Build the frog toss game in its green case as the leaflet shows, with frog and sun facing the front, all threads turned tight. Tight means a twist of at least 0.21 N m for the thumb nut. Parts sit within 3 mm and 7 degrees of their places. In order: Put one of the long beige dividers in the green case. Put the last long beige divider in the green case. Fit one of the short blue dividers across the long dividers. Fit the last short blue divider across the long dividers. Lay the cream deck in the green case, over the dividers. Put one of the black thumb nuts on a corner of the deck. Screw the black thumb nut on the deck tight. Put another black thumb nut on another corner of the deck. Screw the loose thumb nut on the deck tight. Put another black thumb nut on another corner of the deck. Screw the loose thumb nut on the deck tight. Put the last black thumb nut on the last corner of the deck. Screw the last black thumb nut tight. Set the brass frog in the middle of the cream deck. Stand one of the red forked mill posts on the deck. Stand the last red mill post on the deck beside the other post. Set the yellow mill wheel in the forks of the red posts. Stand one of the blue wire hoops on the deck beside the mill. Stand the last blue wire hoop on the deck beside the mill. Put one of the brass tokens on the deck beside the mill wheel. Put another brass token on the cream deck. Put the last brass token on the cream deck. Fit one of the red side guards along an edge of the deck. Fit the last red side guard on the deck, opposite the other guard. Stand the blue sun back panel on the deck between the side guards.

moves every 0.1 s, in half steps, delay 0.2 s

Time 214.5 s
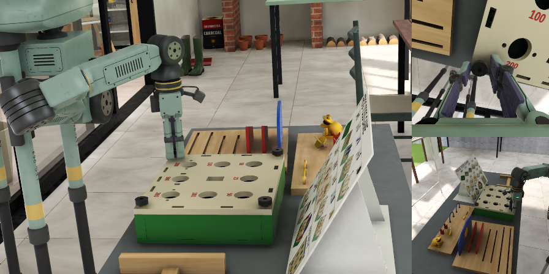C516 R471625651500600500520500402034e400579597

R500500500500392500500e498496501
R500500500500392500500e500500500
R500500500500392500500e498496501
R500500500500392500500e504506498
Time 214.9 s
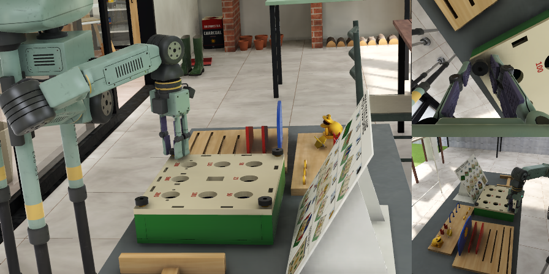C516 R471625651500600500578500438034e400579597

R500500500500392500500e502504499
R500500500500390500500e496494502
R500500500499392498500e501500502
R500500500499392498500e498500501
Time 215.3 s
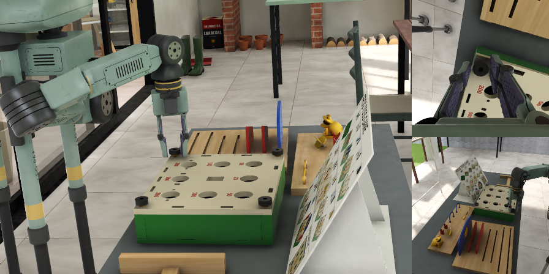C516 R471625651500600500598500521034e401580596

R500500500500390500500e502504499
R500500500498392501500e502500499
R500500500500392500500e502494504
R500500500500416500500e500500500
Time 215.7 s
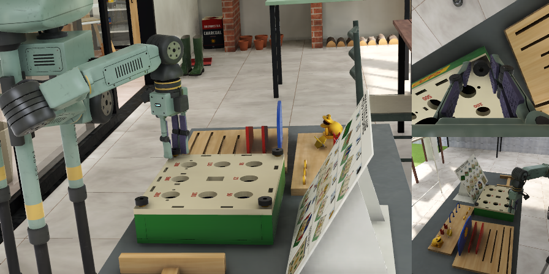C516 R471625651500600500553500585034e400580597

R500500500500458500500
hold
hold
R500500500500500500466
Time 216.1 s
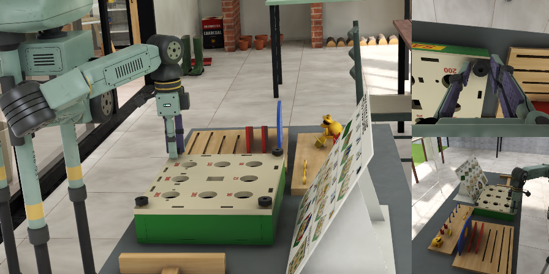C516 R471625651500600500508500600034e400580596

hold
hold
hold
hold
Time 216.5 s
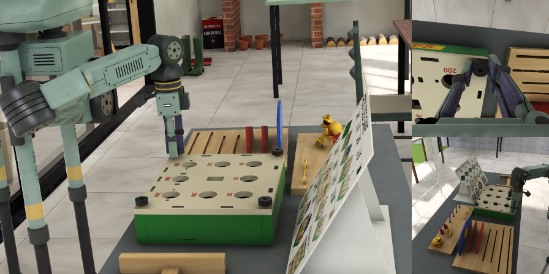C516 R471625651500600500508500600026e401580596

hold
hold
hold
R499500498500524500500
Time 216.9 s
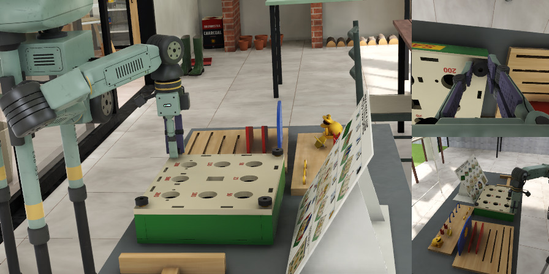C516 R471625651500600500508500600025e401581596

R499500498500568500500
R500500500500602500500e473436523
R500500500500612500500
R499500498500612500500e482458519
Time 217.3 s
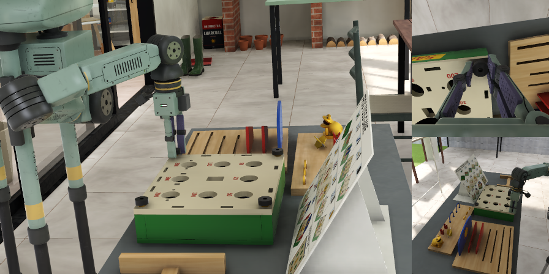C516 R471625651500600500539500592025e399577597

R499500498500612500500e489472514
R499500498500614500500e494486507
R499500498500614500500e500500500
R499500498500614500500e501506497
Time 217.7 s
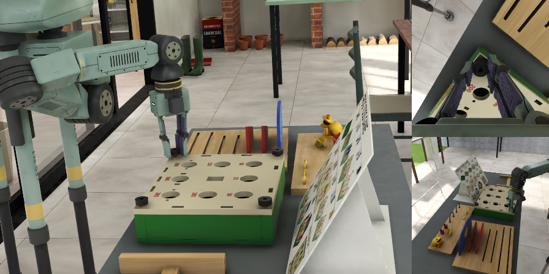C516 R471625651500600500593500536025e395567602

R499500498500614500500e498500501
R499498498500614500500e500502500
R499498498500616500500e500508496
R499498498500614500500e496494502
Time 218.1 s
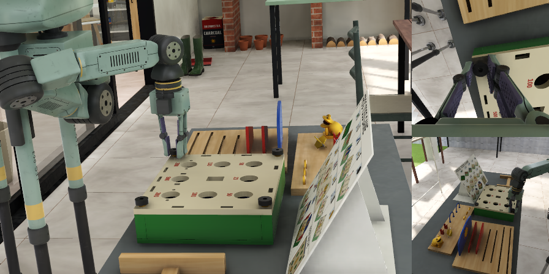C516 R471625651500600500590500457025e395567602

R499498498500616500500e495492504
R499498498500616500500e498500501
R499498498500616500500e501506497
R499498498500616500500e500500500
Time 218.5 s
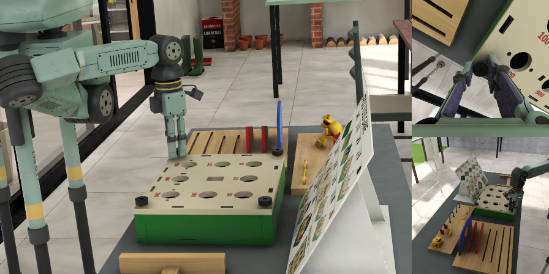C516 R471625651500600500530500405025e395566602

R499498498500616500500e499502498
R499498498500616500500e496496502
R499498498500614500500e495494503
R499498498502614499500e495498503
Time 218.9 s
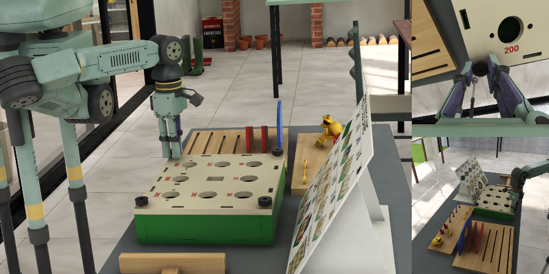C516 R471625651500600500460500408025e395567602

R499498498502614499500e498508496
R499498498500614500500e497508495
R499498498500612500500e496498502
R499498498500612500500e487474515
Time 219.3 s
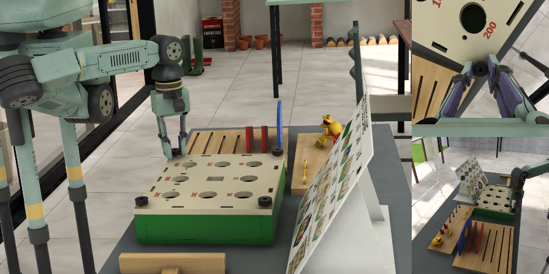C516 R471625651500600500406500467025e395567602

R499498498500614500500e488476512
R499498498500592500500e492482510
R499498498500546500500
R499498498500514500500
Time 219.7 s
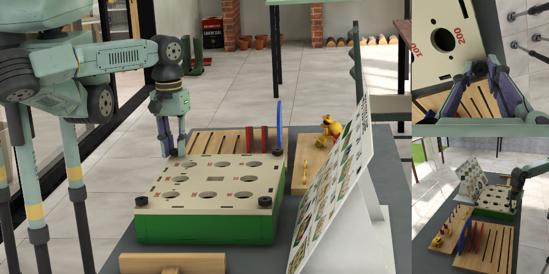C516 R471625651500600500415500553025e394564603

hold
hold
R499498498500500500510
R499498498500500500509
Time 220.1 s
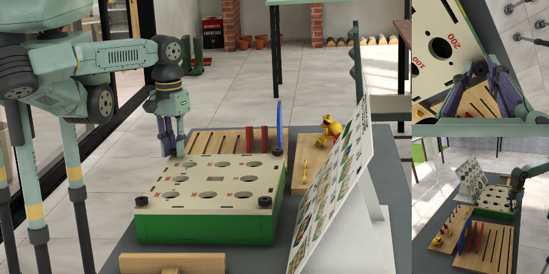C516 R471625651500600500422500563025e394562604

hold
hold
R501500502500476500500
R501500502500432500500
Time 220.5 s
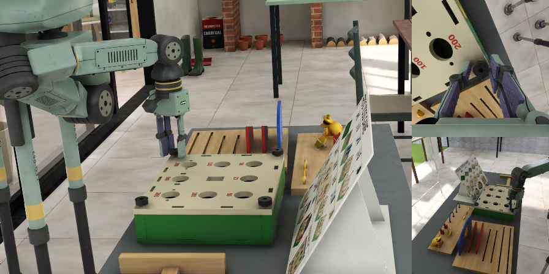C516 R471625651500600500422500563034e393562604

R500500500500400500500e523564468
R500500500499388498500
R500500500499386498500
R500500500498388501500e519538485
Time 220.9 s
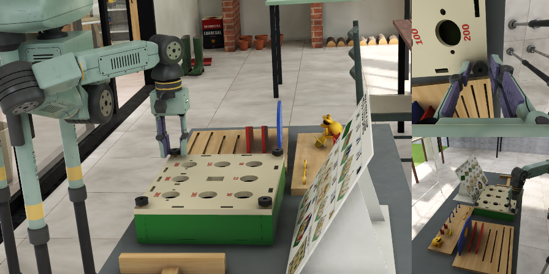C516 R471625651500600500401500516034e396570600

R500500500498386501500e516526491
R500500500498386501500e505508496
R500500500500386500500e499494503
R500500500500386500500e503500501
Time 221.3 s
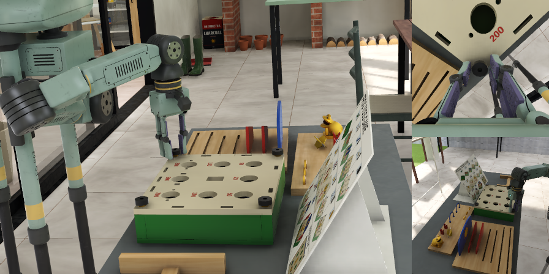C516 R471625651500600500421500439034e400580597

R498500501500388500500e502504499
R500500500500388500500e499494503
R500500500500386500500e503500501
R500500500500384500500e502504499
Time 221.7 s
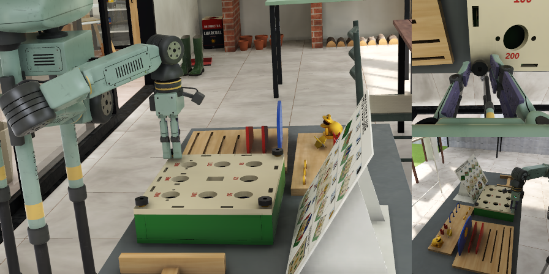C516 R471625651500600500491500400034e400580596

R500500500500386500500e498496501
R500500500500388500500e497490503
R500500500500388500500e500500500
R500500500500388500500e500502500
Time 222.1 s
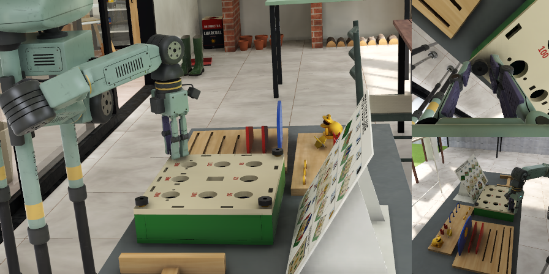C516 R471625651500600500568500426034e400580597

R500500500499386498500e496498502
R500500500500388500500e502502499
R500500500500386500500e502502499
R500500500500386500500e498498501
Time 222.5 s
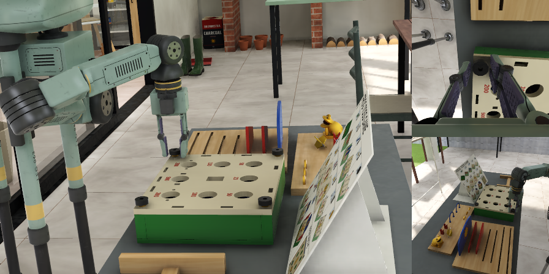C516 R471625651500600500600500498034e400579597

R500500500500388500500e502502499
R500500500500386500500e500500500
R500500500500386500500e500500500
R500500500497384499500e502502499
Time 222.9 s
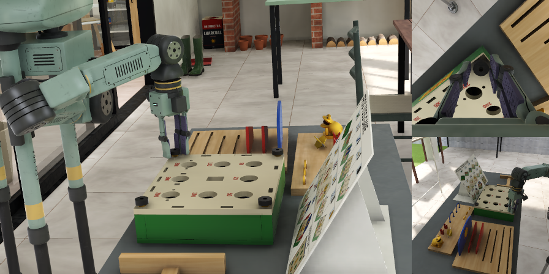C516 R471625651500600500569500572034e400580597

R500500500499384498500e512530492
R500500500500388500500
R500500500500414500500
R500500500498456501500
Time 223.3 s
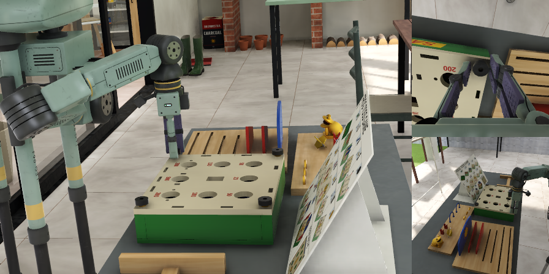C516 R471625651501600500493500600034e401582596

hold
hold
R500500500500500500466
hold
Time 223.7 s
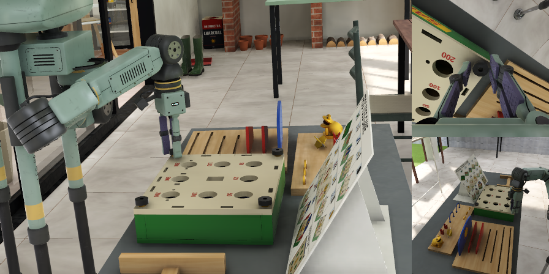C516 R471625651500600500464500593034e405589594

hold
hold
hold
hold
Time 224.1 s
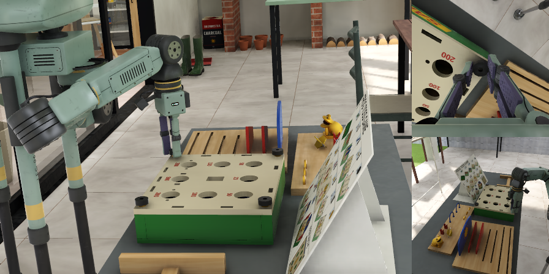C516 R471625651500600500464500593025e405589594

hold
hold
R500500500500526500500e491480504
R500500500500570500500
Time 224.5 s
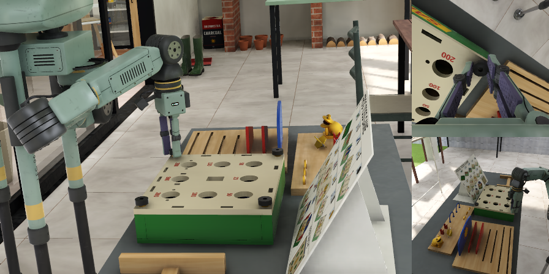C516 R471625651500600500464500593024e405589594

R500500500500600500500e469440514
R502500499500610500500
R502500499502612499500e469434523
R502500499502614499500
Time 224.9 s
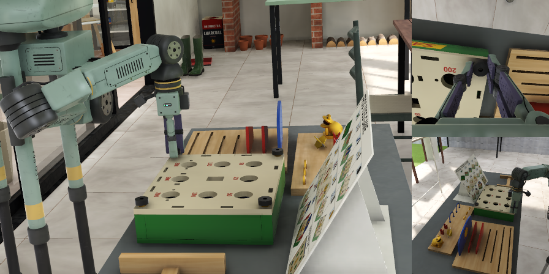C516 R471625651500600500515500599024e401581596

R502500499500614500500e475444522
R501500497500614500500e486472513
R501500497502614499500e495496504
R501500497500612500500e496498500
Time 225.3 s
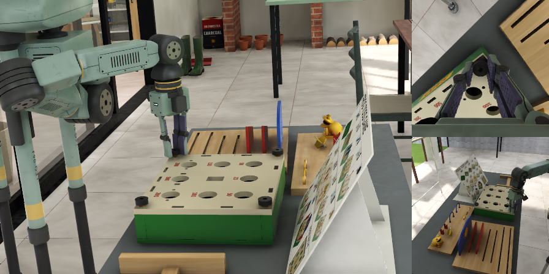C516 R471625651500600500583500556024e396568601

R501500497500612500500e494496501
R501500497499614498500e496500500
R501500497499614498500e498508496
R500500496500614500500e498508496
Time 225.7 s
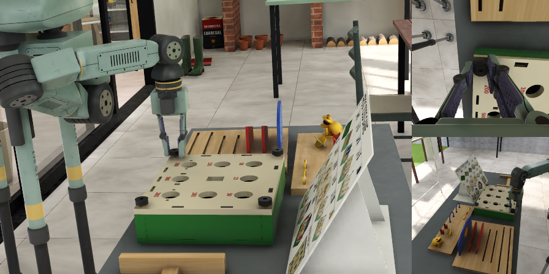C516 R471625651500600500597500477024e395566602

R498500496500612500500e498502501
R498500496500614500500e497504499
R498500496500614500500e496498502
R498500496500614500500e495494504
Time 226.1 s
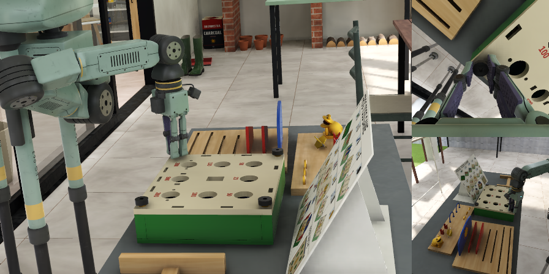C516 R471625651500600500549500413024e395567602

R498500496500614500500e496500502
R497500497500614500500e502508499
R497500499500614500500e501508497
R497500499500614500500e500502500
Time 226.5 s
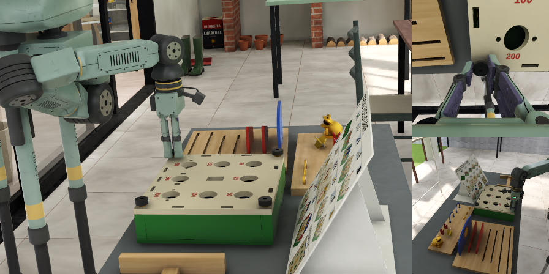C516 R471625651500600500480500402024e395566602

R497500499500612500500e499504498
R497500499500614500500e496498502
R497500499500612500500e495494504
R497498499500614500500e496498502
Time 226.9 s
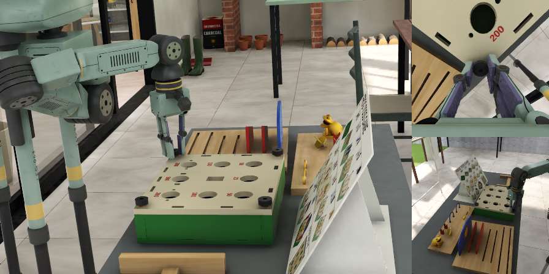C516 R471625651500600500410500457024e395567601

R498498501500614500500e493484508
R498498501500614500500e493484508
R498498501500590500500
R500498500500544500500e495492503
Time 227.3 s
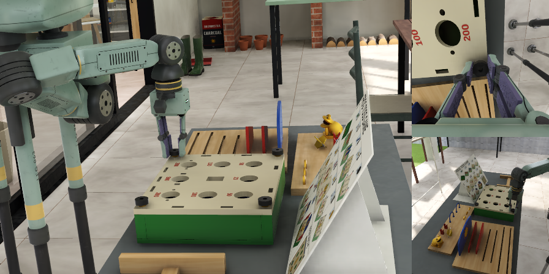C516 R471625651500600500408500538024e395565603

hold
hold
hold
hold
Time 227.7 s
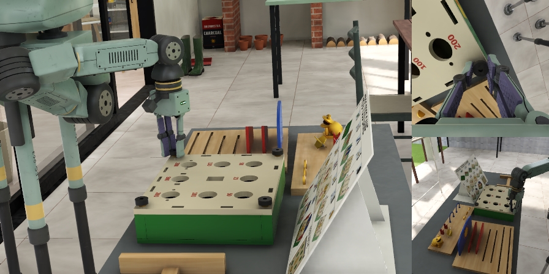C516 R471625651500600500423500564024e394563604

hold
hold
R500496500
hold
hold
R500496500500500500510
R500496500500500500509
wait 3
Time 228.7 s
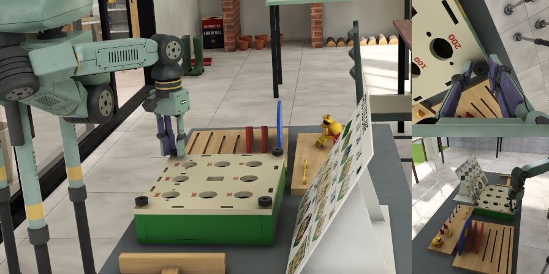C516 R471624651500600500423500564033e394563604

hold
R500500500500476500500
R500500500500432500500
R500500500500398500500
R500502500500390500500e528570470
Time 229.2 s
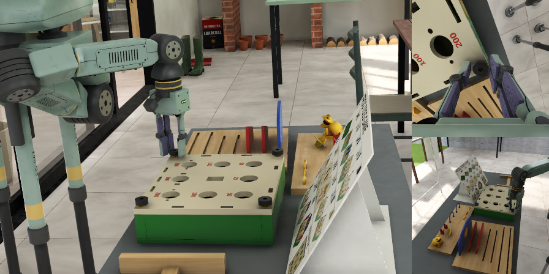C516 R471624651500600500415500553034e394564603

R500502500500388500500
R500500500500388500500e520540486
R501500502500384500500e509512496
R500500500498388501500e504498500
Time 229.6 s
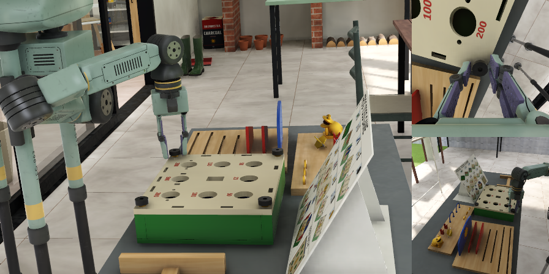C516 R471625651500600500403500475034e399577597

R500500500498386501500e501492502
R500500500500388500500e498498501
R500500500500388500500e499504498
R500500500500386500500e498498501
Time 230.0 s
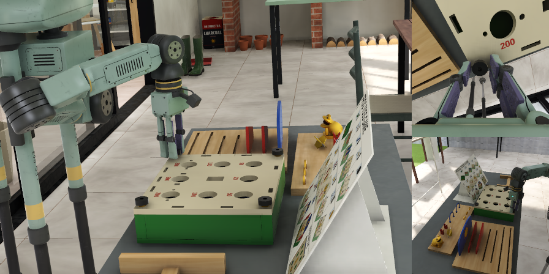C516 R471624651500600500452500412034e400579597

R500500500500386500500e500502500
R500500500500388500500e501508497
R500500500500388500500e500500500
R500500500500386500500e500500500
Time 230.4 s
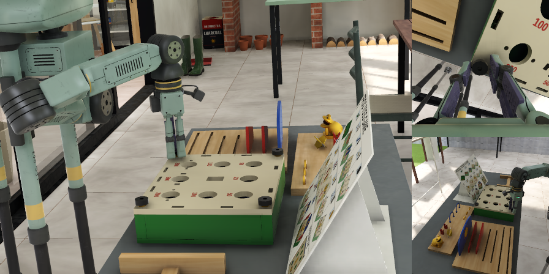C516 R471625651500600500531500405034e400579597

R500500500500388500500e500502500
R500500500500388500500e498498501
R500500500500386500500e500500500
R500500500500388500500e502504499
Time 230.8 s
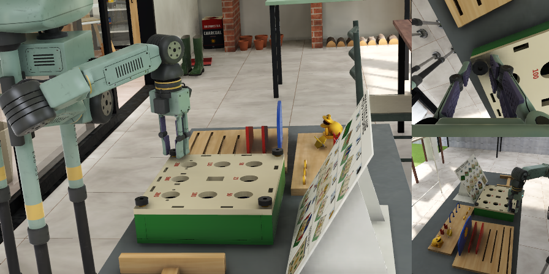C516 R471625651500600500591500459034e400580597

R500500500500384500500e500500500
R500500500500386500500e497490503
R500500500500386500500e502502499
R500500500500388500500e502502499
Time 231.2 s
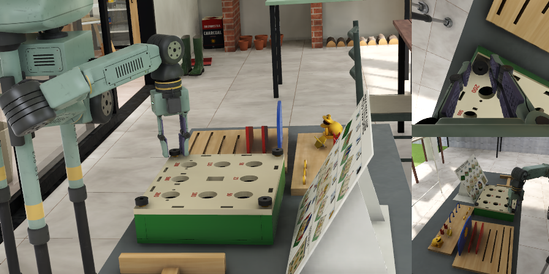C516 R471624651500600500592500539034e400580597

R500500500500386500500e498496501
R500500500497386499500e502502499
R500500500499386498500e503504501
R500500500500386500500e510524493
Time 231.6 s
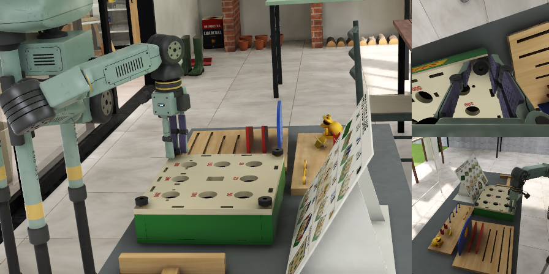C516 R471625651500600500535500594034e400579597

R500500500500412500500
R500500500500452500500
hold
hold
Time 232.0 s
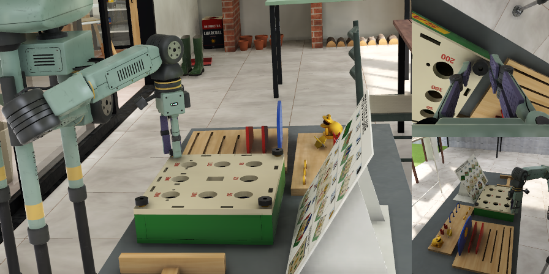C516 R471624651500600500470500595034e402584595

R500500500500502500466
hold
hold
hold
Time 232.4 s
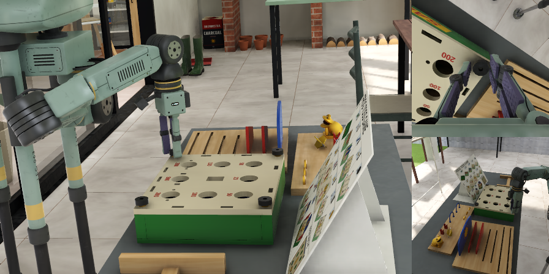C516 R471624651500600500465500594034e403585595

hold
hold
hold
hold
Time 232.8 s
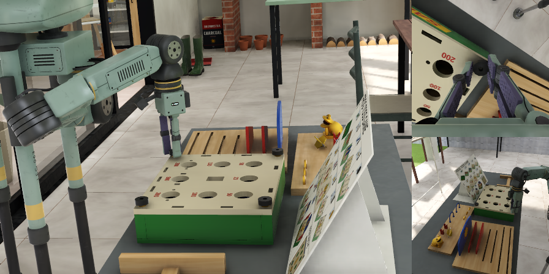C516 R471624651500600500465500594025e403585595

R500500500500524500500
R500500500500568500500e482456513
R500500500500600500500
R500500500500612500500e470426527
